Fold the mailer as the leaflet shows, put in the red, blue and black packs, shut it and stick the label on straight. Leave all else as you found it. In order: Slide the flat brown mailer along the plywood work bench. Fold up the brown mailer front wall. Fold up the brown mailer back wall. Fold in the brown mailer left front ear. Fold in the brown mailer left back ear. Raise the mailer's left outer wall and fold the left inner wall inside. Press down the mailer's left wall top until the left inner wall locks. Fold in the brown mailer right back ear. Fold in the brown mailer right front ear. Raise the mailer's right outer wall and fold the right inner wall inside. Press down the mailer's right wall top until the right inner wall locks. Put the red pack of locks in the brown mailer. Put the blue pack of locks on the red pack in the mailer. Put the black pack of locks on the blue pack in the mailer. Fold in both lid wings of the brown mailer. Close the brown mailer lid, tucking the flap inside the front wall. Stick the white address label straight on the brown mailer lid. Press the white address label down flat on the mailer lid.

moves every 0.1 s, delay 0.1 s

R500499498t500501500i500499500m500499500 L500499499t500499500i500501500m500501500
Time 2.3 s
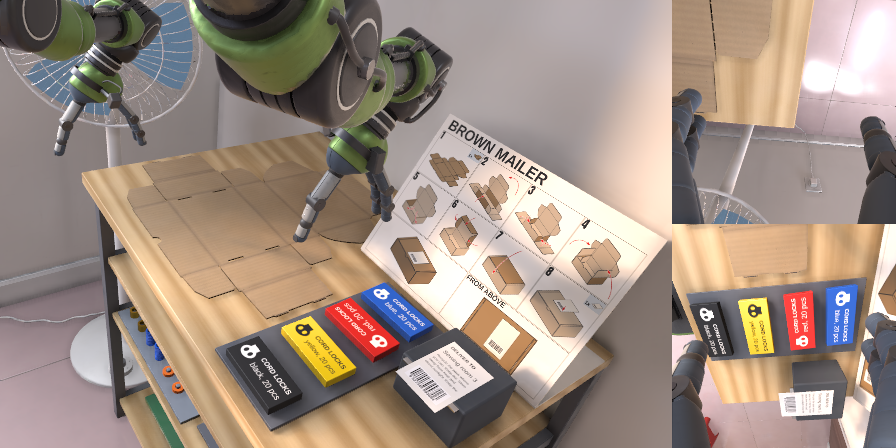C533 R516613424500600500581500559126t500425646i512574647m488574647e493533360 L405637501500600500419500441126t500575645i512426647m488426647e404555429

R507496499503505498500t500509500i500491500m500491500 L512496502504498498500t500491500i500509500m500509500
R518491501508514494500t500512500i500488500m500488500 L530491507510494494500t500488500i500512500m500512500
R527487500513521491500t500511500i500489500m500489500 L547487510515491491500t500489500i500511500m500511500
R531485499515525490500t500510499i500490499m500490499 L556484511517489489500t500489500i500511500m500511500
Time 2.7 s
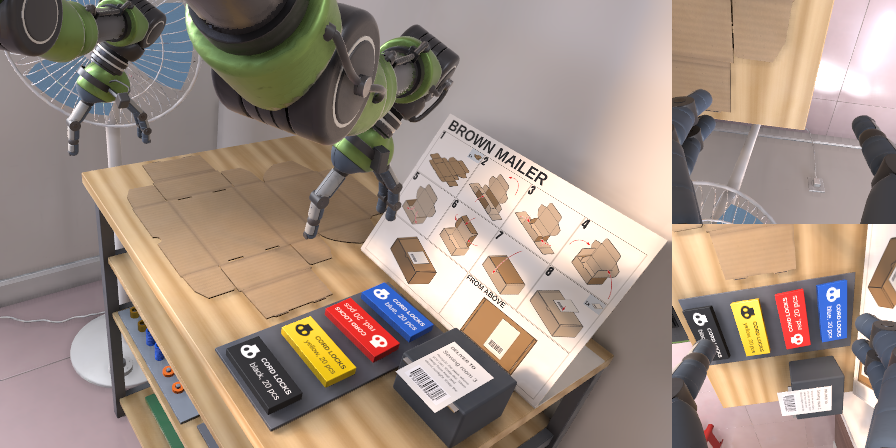C533 R520612425504600504585494552112t500435646i512564647m488564647e493536358 L410636502504600506422507438113t500566646i512436647m488436647e405556428

R532484496516527491500t500511500i500489500m500489500 L559484509517488487500t500489500i500511500m500511500
R531485495516528492500t500511500i500489500m500489500 L559484507515487486500t500489500i500511500m500511500
R530486492516528493500t500512500i500488500m500488500 L557485504513486485500t500499500i500500499m500500499
R529486490516528493500t500511500i500489500m500489500 L557485502512486485500t500491500i500507500m500507500
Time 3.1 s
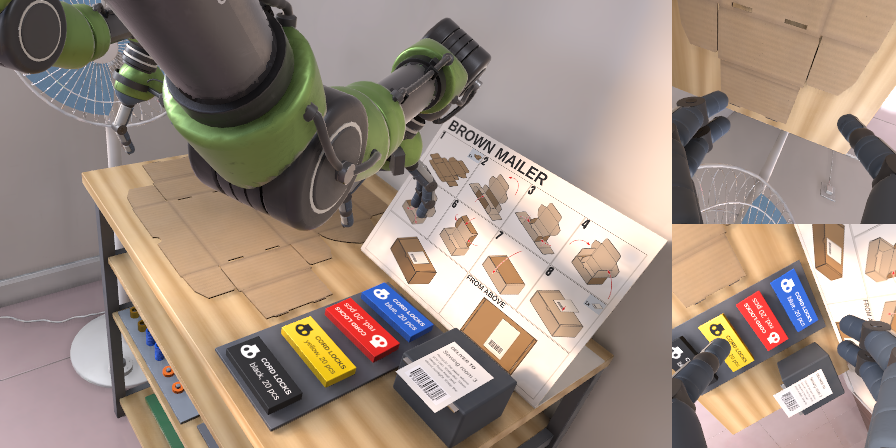C533 R531607425519596519595478520087t500447646i512552647m488552647e492547345 L431630506516595526434530431088t500553646i512448647m488448647e407558422

R528489487516528494500t500511500i500489500m500489500 L556485499511485484500t500497500i500504500m500504500
R527494485517529495500t500511500i500488500m500488500 L556485495509485484500
R526498482517529497500t500503500i500499500m500499500 L555485492507485483500t500494500i500506500m500506500
R525500479518528497500t500509499i500493499m500493499 L554485489505485482500t500482498i500514499m500514499
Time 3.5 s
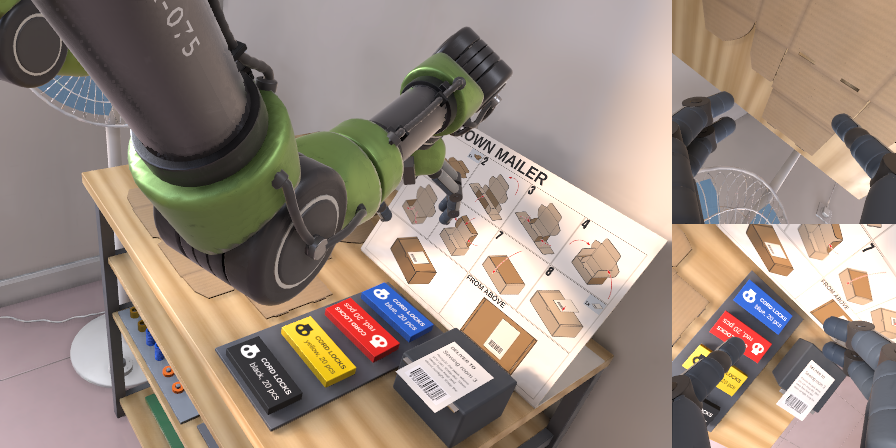C533 R541604421533590527594471482061t500460646i512539647m488539647e489554334 L450625506526587541454549425081t500550646i512452647m488452647e409560417

R522500477518528498500t500504500i500496500m500496500 L552485486503484482500t500494500i500505500m500505500
R520500474518528499500t500505500 L551485484501484482500t500505500i500496500m500496500
R518499472519528500500t500507499i500495500m500495500 L549485480499484482500
R517500470519527501500t500518496i500487498m500487498 L548485477498484481500
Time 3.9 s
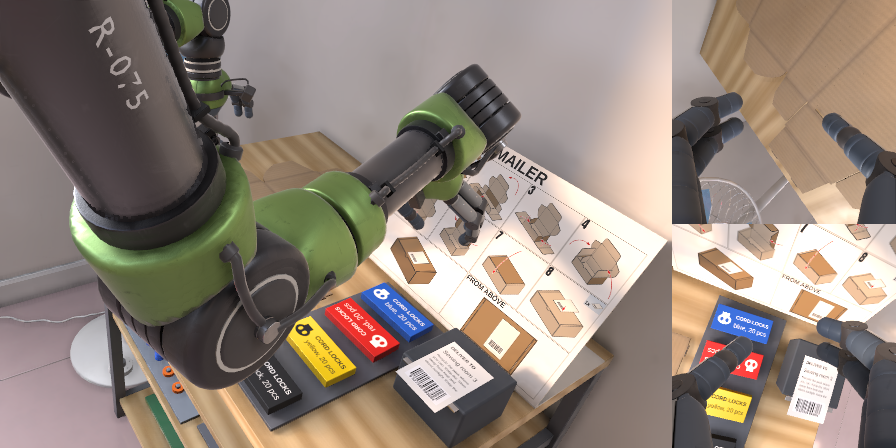C533 R549604413545583532581476447052t500465646i512535647m488535647e483561321 L469621501535580549480558421071t500544646i512456647m488456647e411562412

R515500468520527501500t500499500i500499500m500499500 L546485474496484481500
R512500467520526502500t500495501 L545485471494485481500
R508500472517521501500 L543484469492485482500
R505500482 L541485466490486482500
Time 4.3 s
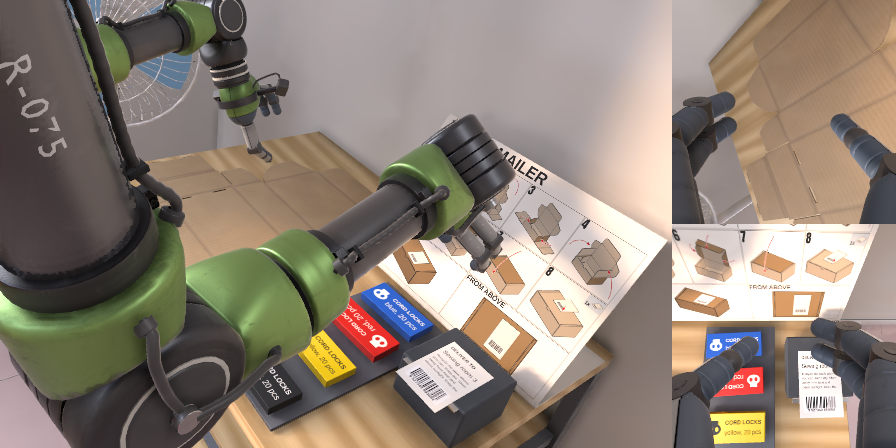C533 R554604403554576534560493421046t500468645i512531647m488531647e475565309 L485615492542574552508554416080t500549646i512452647m488452647e411563407

R502499493504505500500 L540485464488486482500
L538485462486487483500
L536486458484488483500
L535485456483489484500
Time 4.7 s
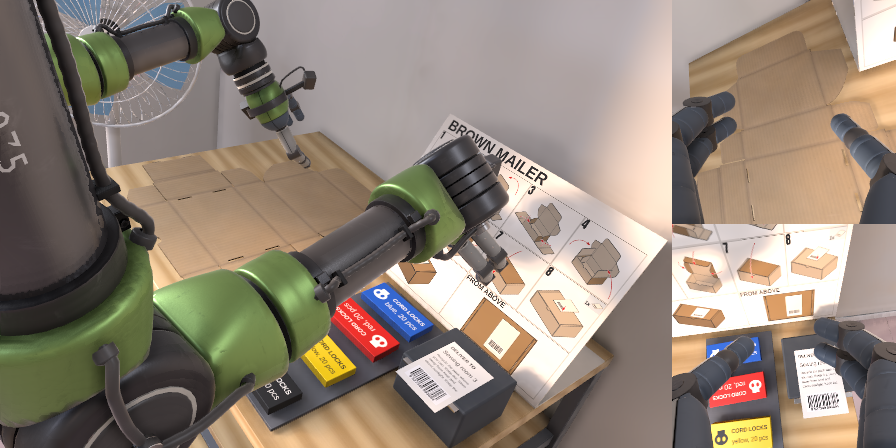C533 R555604400557574535554498416049t500466645i512533647m488533647e471566305 L498610479548573549532537413080t500549646i512452647m488452647e410564402

L532484452481489484500
L530482450479490485500
L523485459483493488500
L513491475489496493500
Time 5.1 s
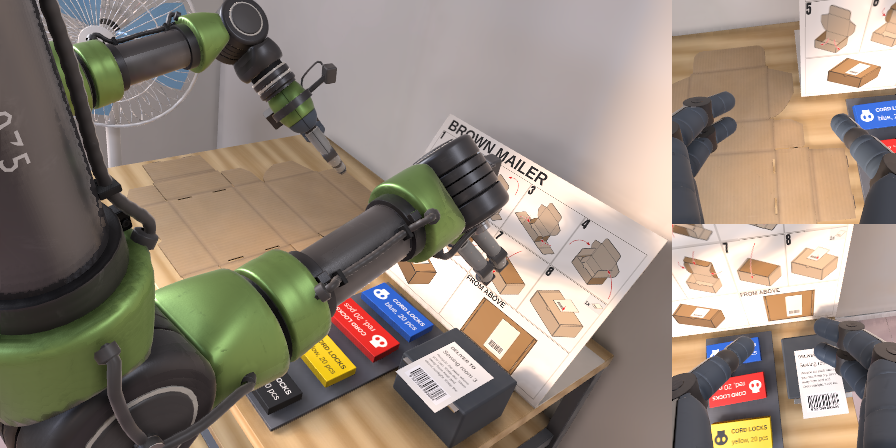C533 R555603400557574535554498416049t500466645i512533647m488533647e471566305 L509605463555574538548510413080t500549646i512452647m488452647e409566397

R499500499
hold
hold
hold
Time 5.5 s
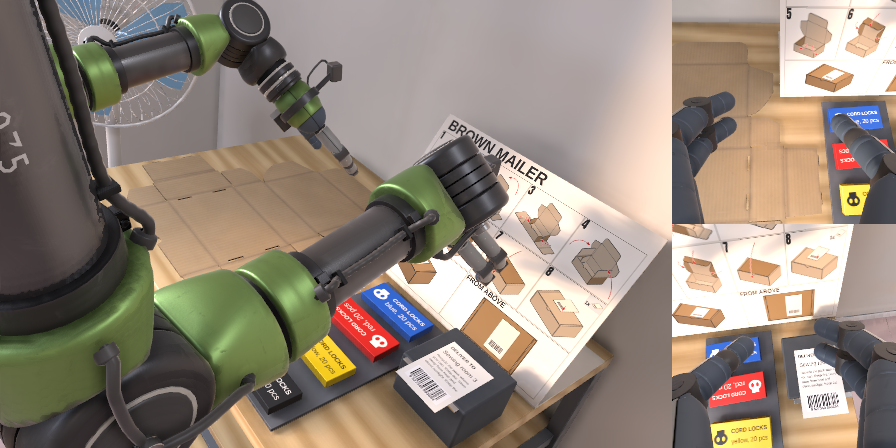C533 R555604400557575535554497416049t500466645i512533647m488533647e471566305 L511604459557575535550502413080t500549646i512452647m488452647e408566395

hold
hold
R499499499 L499499499
R499499499 L499499499
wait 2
B500501500
B497507501
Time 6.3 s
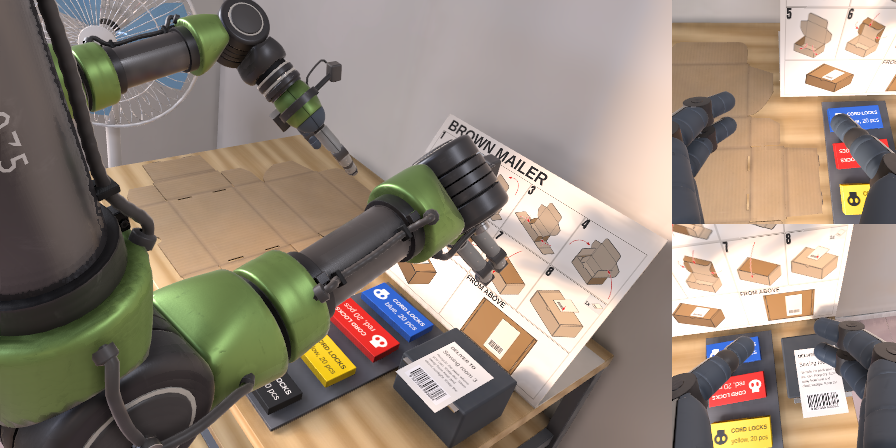C533 R555604400557575535554497416049t500466645i512533647m488533647e471566305 L511604459557575535550502413080t500549646i512452647m488452647e408566395

R499499499 L499499499 B493517503
B488529505
L494499502500500499500 B483539507
R494497503500500499500 B479548508
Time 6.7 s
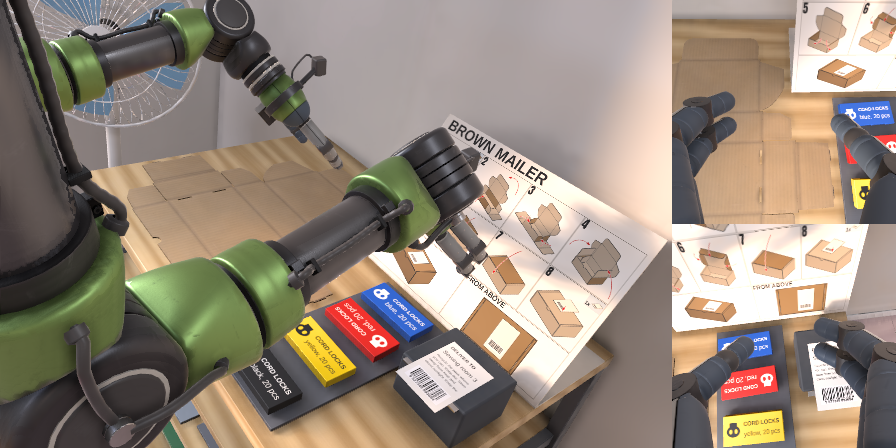C533 R547604405556575536555498417049t500466645i512533647m488533647e465566309 L503604464556575536551503414080t500549646i512452647m488452647e401566399

B477554509
B475558510
B474559510
B475558510
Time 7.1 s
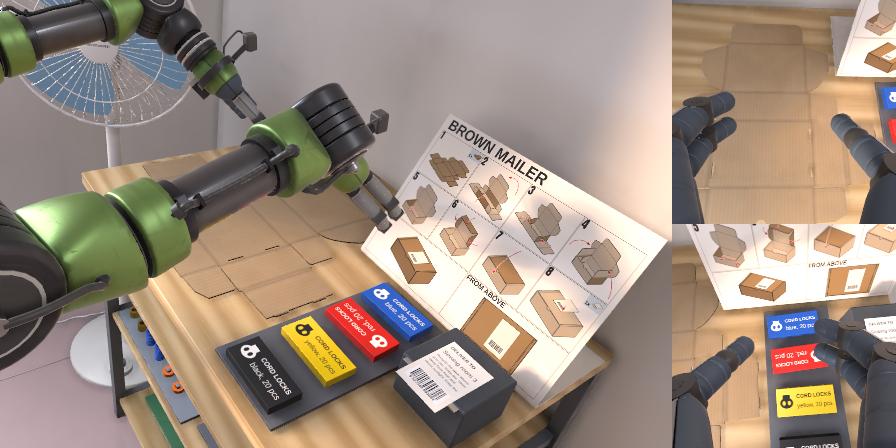C533 R521603423556574537558498418049t500466645i512533647m488533647e444566322 L475604480556574537553502415080t500549646i512452647m488452647e377566411

B476555510
B478551509
B481544507
B486535506
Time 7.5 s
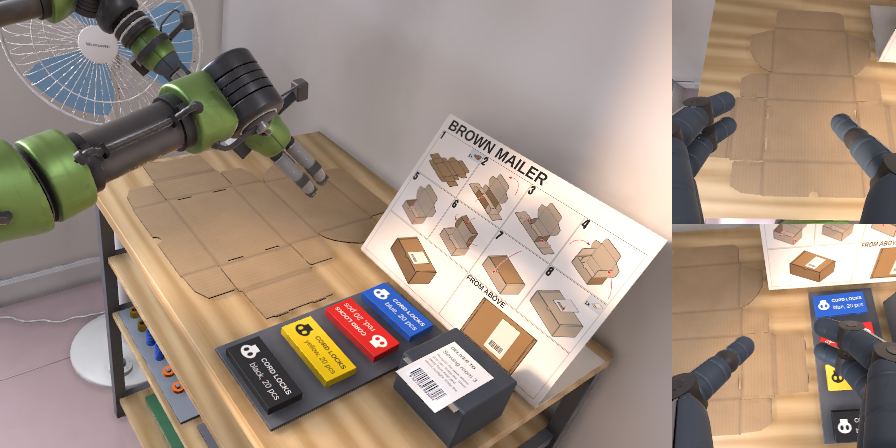C533 R496603439555574539560497420049t500466645i512533647m488533647e421566337 L448604495555574539556502417080t500549646i512452647m488452647e352566423

B490524505
B495513503
hold
hold
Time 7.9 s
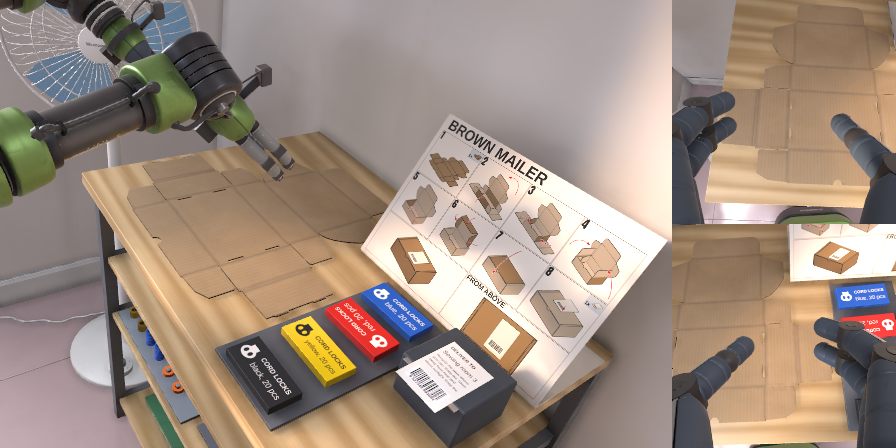C533 R486603445554574539561497421049t500466645i512533647m488533647e411566343 L438604500554574539557502418080t500549646i512452647m488452647e341566428

hold
hold
hold
hold
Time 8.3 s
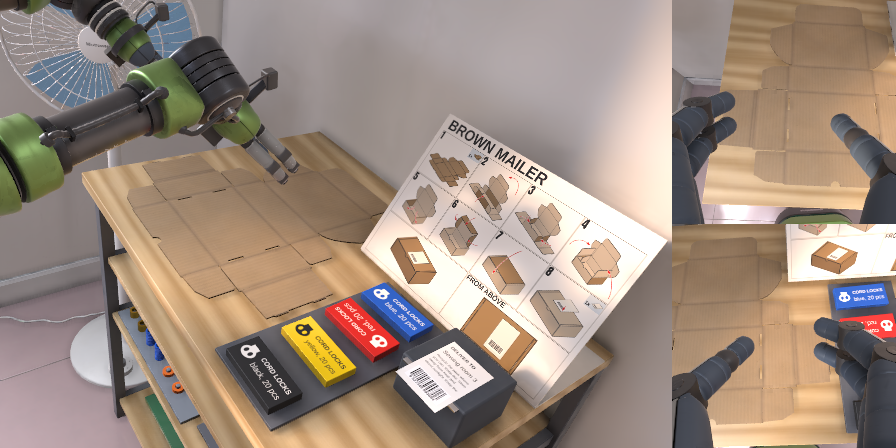C533 R488604444554574539561498421049t500466645i512533647m488533647e411566343 L440604500554574539557503418080t500549646i512452647m488452647e341566428

hold
hold
hold
hold
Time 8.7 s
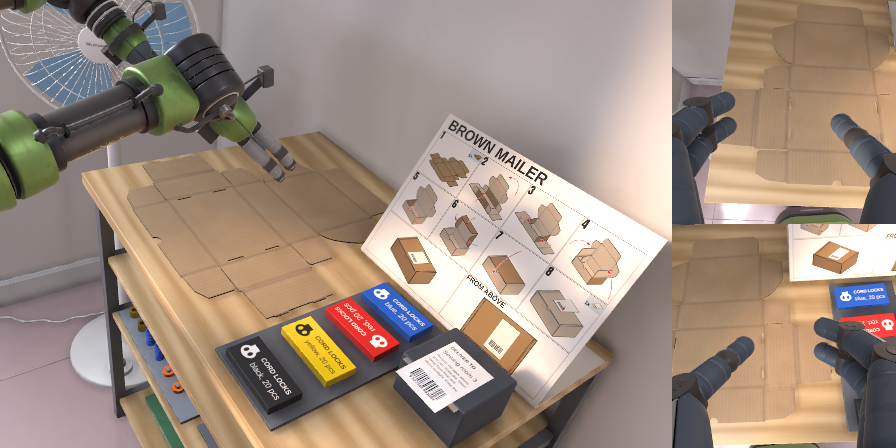C533 R487603445554574539561498421049t500466645i512533647m488533647e411566343 L439604500554574539557502418080t500549646i512452647m488452647e341566428

R499503499e501503501 L499503499e501503501
R499508499e501509501 L499508499e501509501
R498516499e501517501 L498517499e501517501
R499524499e501523501 L499524499e501523501
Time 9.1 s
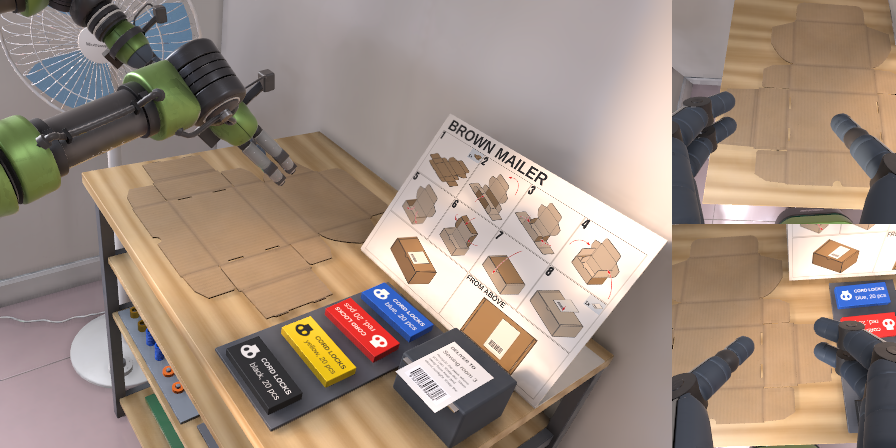C533 R487605444554574539561498421049t500466645i512533647m488533647e411567343 L439606500554574539557502418080t500549646i512452647m488452647e341567428

R500531499e501526501 L500530499e501526501
R500531499e501527501 L500531499e501527501
R500529499e501527501 L500529499e501527501
R499526499e501527501 L499526499e501527501
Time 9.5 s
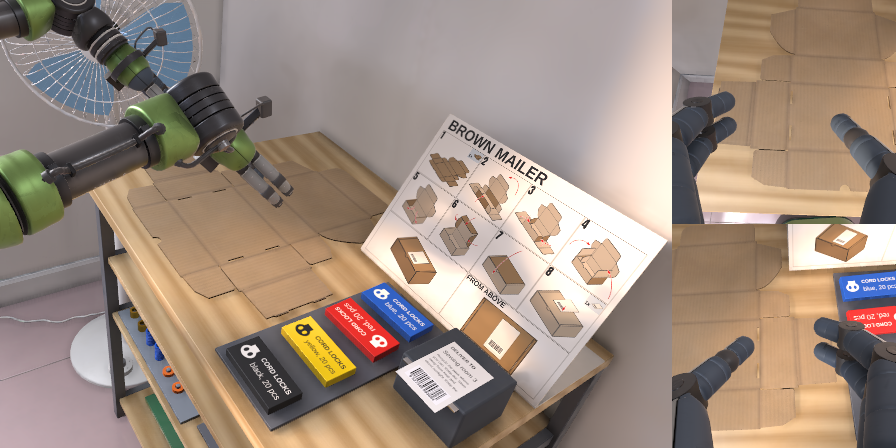C533 R487616444554574539561498421049t500466645i512533647m488533647e411575343 L439616500554574539557502418080t500549646i512452647m488452647e341575428

R499525499e501527501 L499525499e501527501
R499527499e501527501 L499526499e501527501
R499527499e501527501 L499526499e501527501
R499526499e501527501 L499526499e501527501
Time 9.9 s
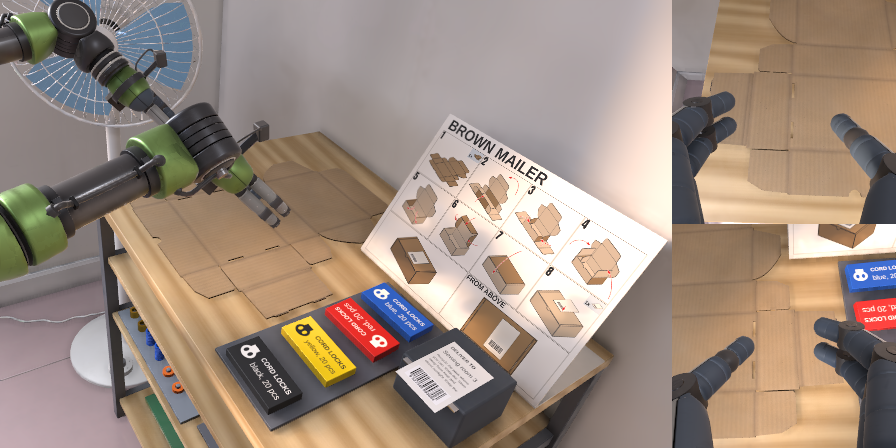C533 R487625444554574539561498421049t500466645i512533647m488533647e411585343 L439625500554574539557502418080t500549646i512452647m488452647e341584428

R499525500e501527501 L499525500e501527501
R499525500e501527501 L499526500e501527501
R500526499e501527501 L500526499e501527501
R500525499e501527501 L500525499e501527501
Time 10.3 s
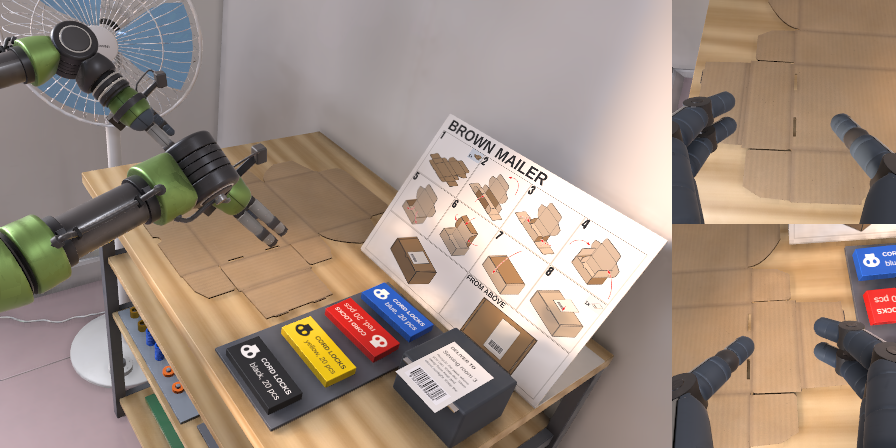C533 R487634444554574539561498421049t500466645i512533647m488533647e411594343 L439634500554574539557502418080t500549646i512452647m488452647e341594428

R500521499e501527501 L500521499e501527501
R499514499e501520501 L499514499e501520501
L499506499
hold
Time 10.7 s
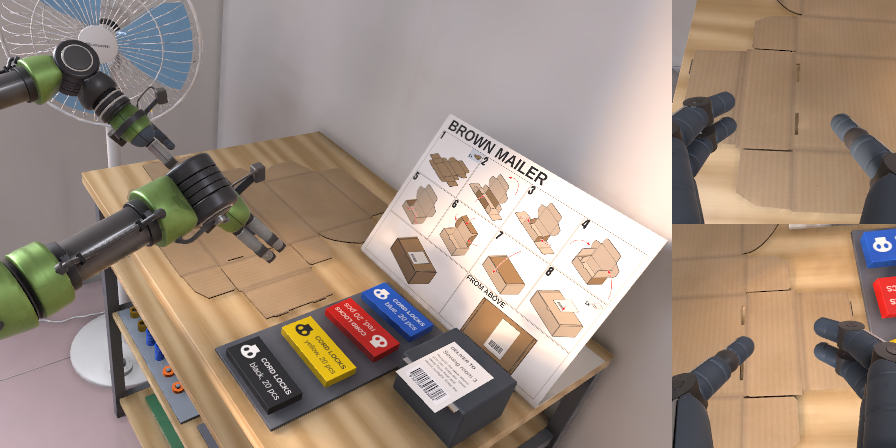C533 R487641444554574539561498421049t500466645i512533647m488533647e411603343 L439641500554574539557502418080t500549646i512452647m488452647e341603428

hold
R525506523 L526505524
R548513545 L552510547
R560518555 L566513560
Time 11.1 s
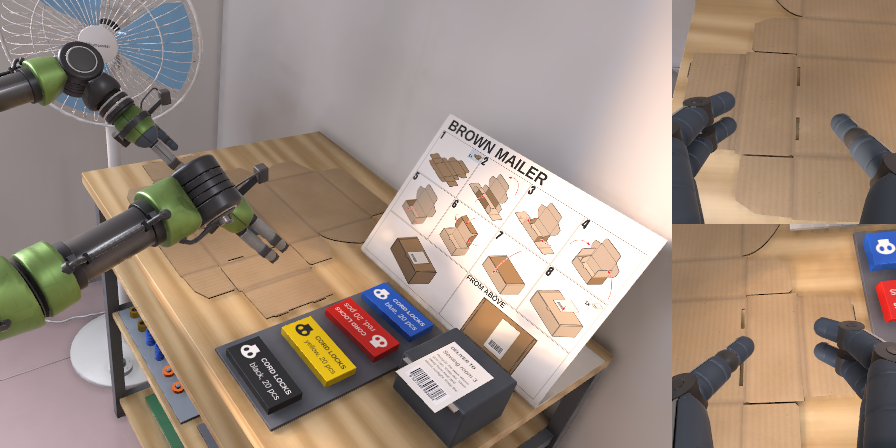C533 R490642448554574540561498421049t500466645i512533647m488533647e412603345 L443642503554574539557502418080t500549646i512452647m488452647e342603430

R553522549 L561517556
R535523532500501500500 L546518542500501500500
R518521516 L530517527
R505519504 L514519512
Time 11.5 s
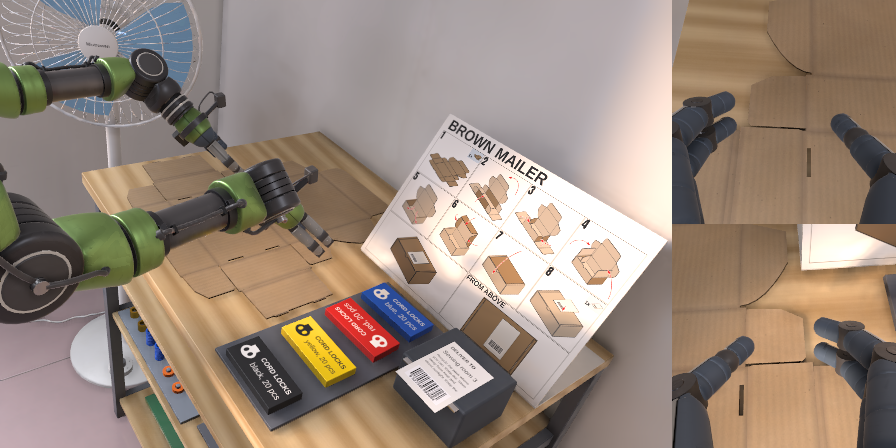C533 R508650463554575539560497420049t500466645i512533647m488533647e429596363 L463649521554575539556502417080t500549646i512452647m488452647e362592450

R500515499 L504521503
R499510499 L500517500
hold
hold
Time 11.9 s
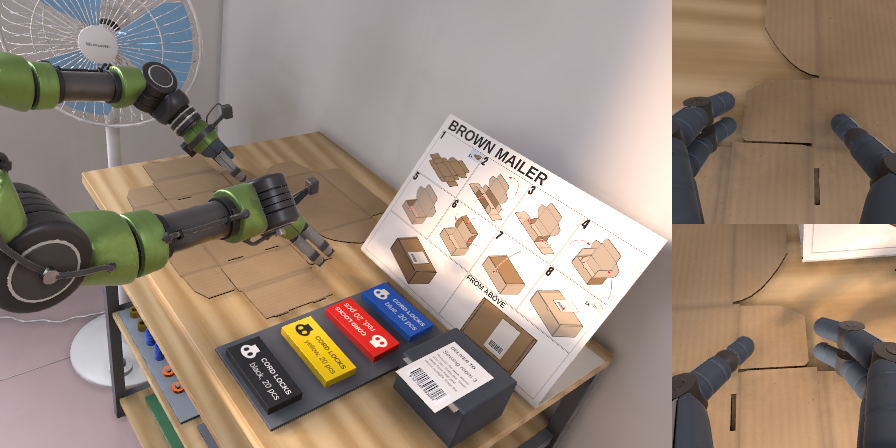C533 R509655464555574539560498420049t500466645i512533647m488533647e432594365 L466655523555574539556502417080t500549646i512452647m488452647e368587456

L499500499
hold
R499499498
hold
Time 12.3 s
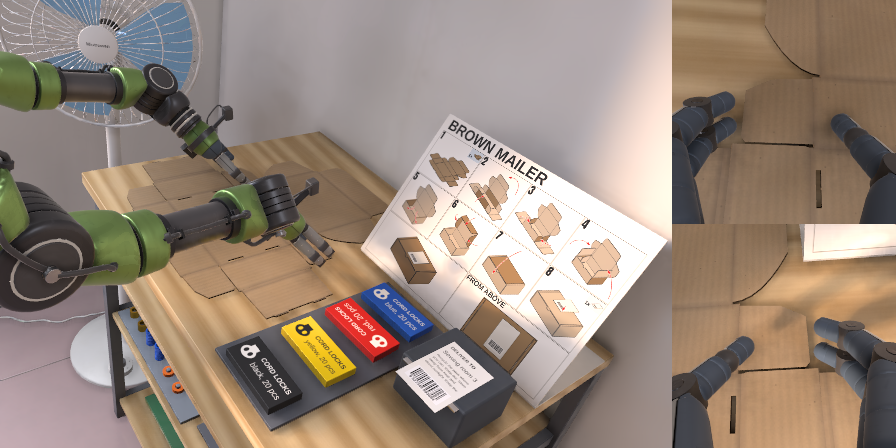C533 R509655464555574539560498420049t500466645i512533647m488533647e432594365 L466655523554574539556502417080t500549646i512452647m488452647e368587456

hold
R499501499 L500500499
R499503499 L500502499
R499504499 L499503499
R499504499 L499503499
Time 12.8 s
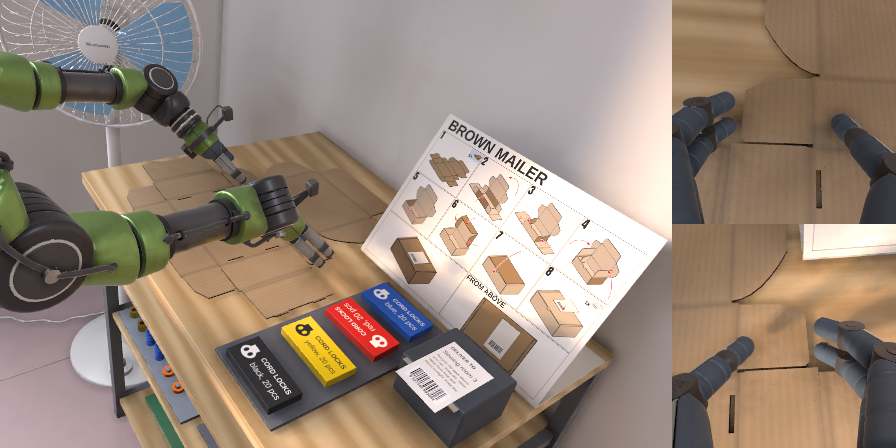C533 R509656464555574539560498420049t500466645i512533647m488533647e432594365 L466656523554574539556502417080t500549646i512452647m488452647e368587457

R499503499 L499502499
hold
R499499499 L499499499
hold
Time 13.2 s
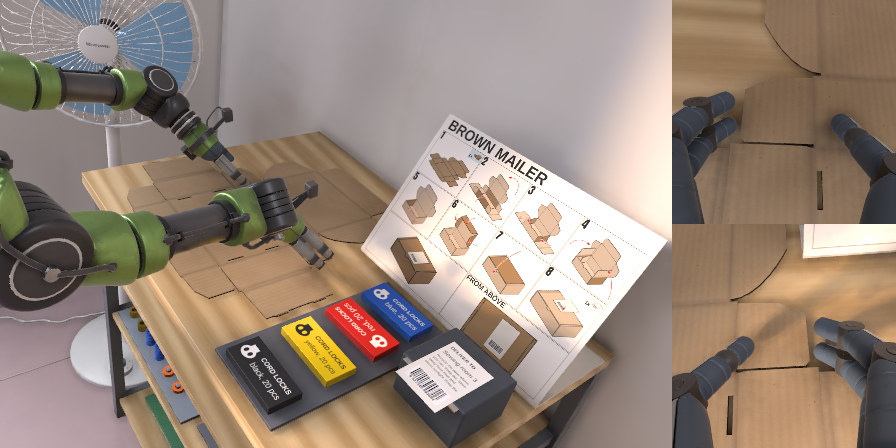C533 R509656464555574539560497420049t500466645i512533647m488533646e432594366 L466656523554574539556503417080t500549646i512452647m488452646e369586457

hold
hold
hold
hold
R496499498 L497499496
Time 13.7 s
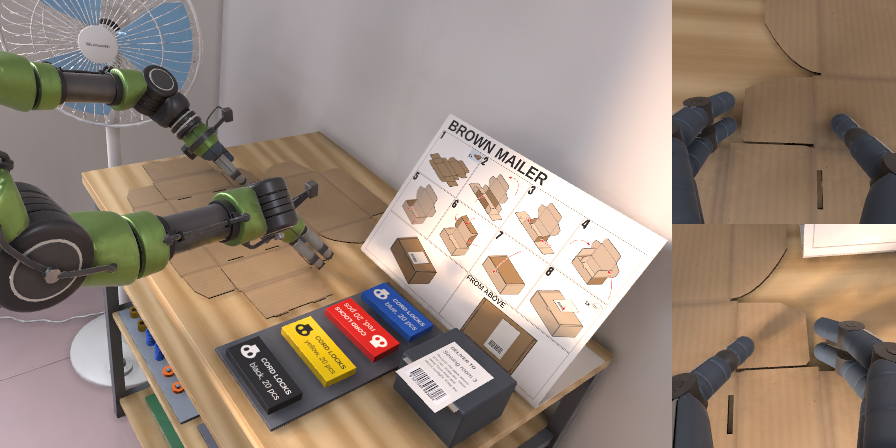C533 R509656464555574539560497420049t500466645i512533647m488533647e432594365 L466656523554574539556503417080t500549646i512452647m488452646e368586457

R492499496500499501500m500501500 L494499492500499499500
R485499491 L487499487m500499500
R478499484 L480499482
R472499478 L473499478500500500500
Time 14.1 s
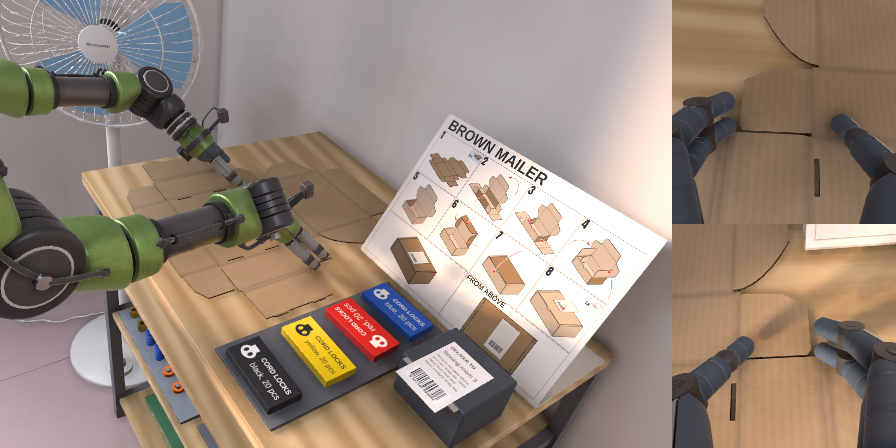C533 R506656462554575539561498421050t500466645i512533647m488534647e430595364 L463656521555574539556502418080t500549646i512452647m488452647e366589454

R468499474 L468499474
R466500473 L466500472
R466500472 L465500472
R466500472m500499500 L466500472
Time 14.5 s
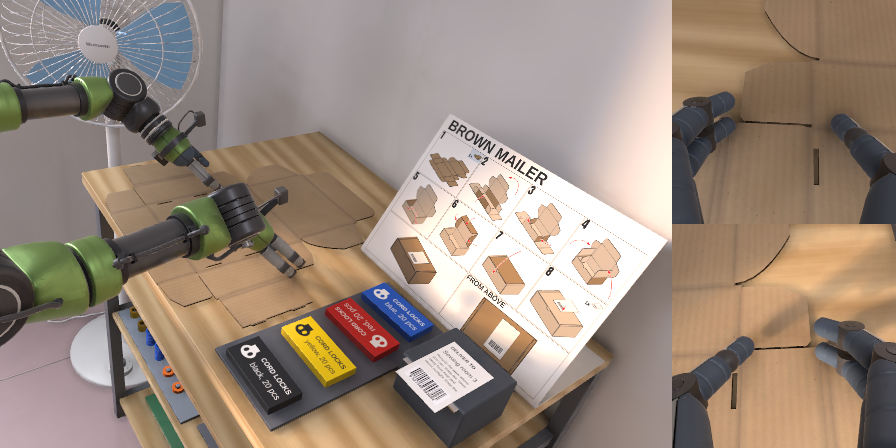C533 R495656454554575539561498421050t500466645i512533647m488534647e421600355 L452656513554574539556502417080t500549646i512452647m488451646e356597444

R466500472 L466500472m500501501
R467500474 L467500473
R469500475 L469500475
R473500478 L473500478
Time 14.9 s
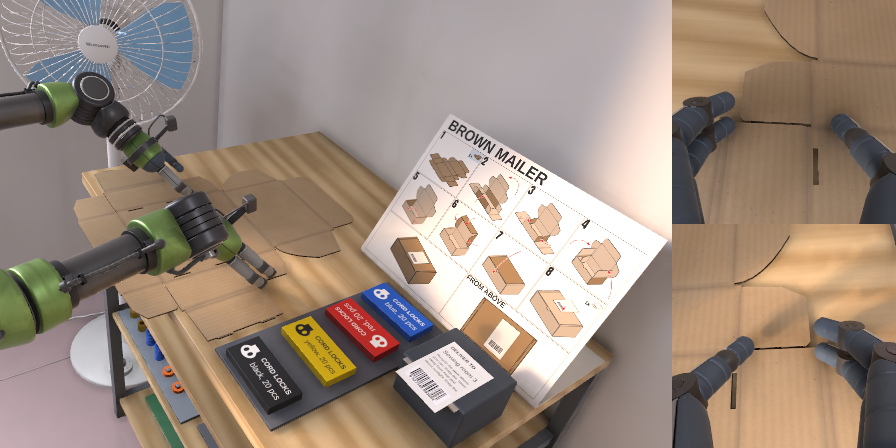C533 R483656445554575539561498421050t500466645i512533647m488533647e411604344 L441656504554574539556503417080t500549646i512452647m488451647e345602433

R477499481 L478500481m500502500
R485499488 L485500488
Lm500502499
hold
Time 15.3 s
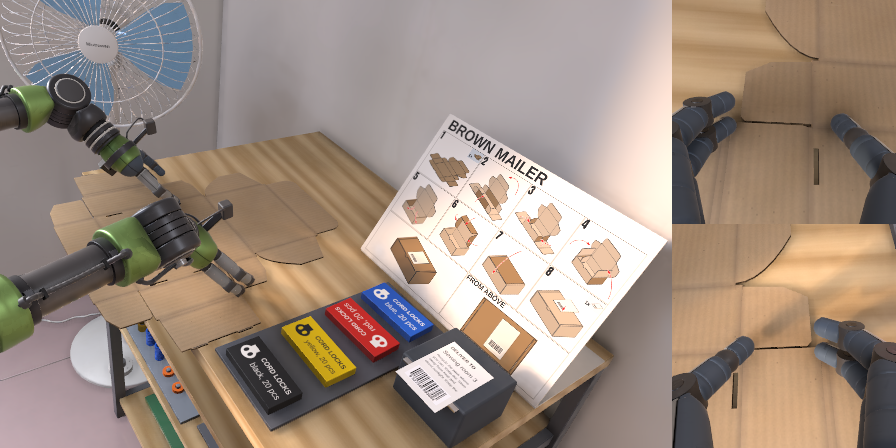C533 R476656440554575539561498421050t500466645i512533647m488533647e404605336 L434656498555574539556503417080t500549646i512452647m488452647e338604426

hold
L500500499
hold
R500498499 L500498499
R500493499e500493500 L500493499m500500501e501493501
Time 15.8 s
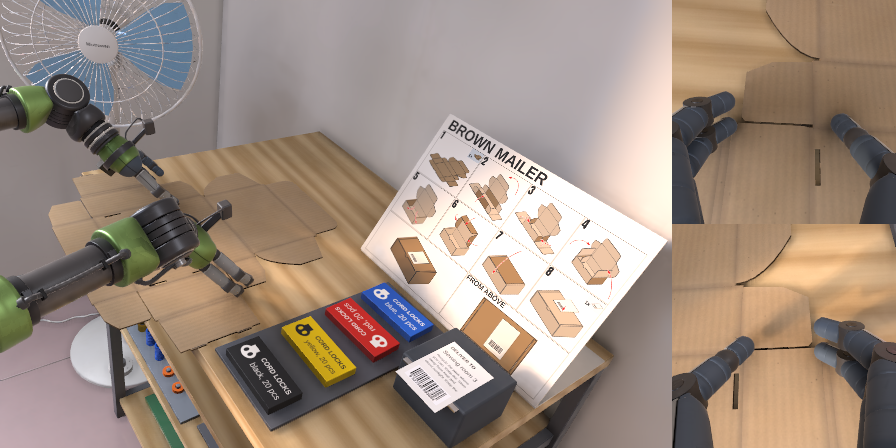C533 R476656440554575539561498421050t500466645i512533647m488533647e404605336 L434656498554574539556502417079t500549646i512452647m488453646e338604426

R500485499e500485500 L500485499e501485501
R499476499e500477500 L500476500m500499500e500477501
R499470499e500474500 L499469499e500474500
R499467499e500473500 L499466499e500473500
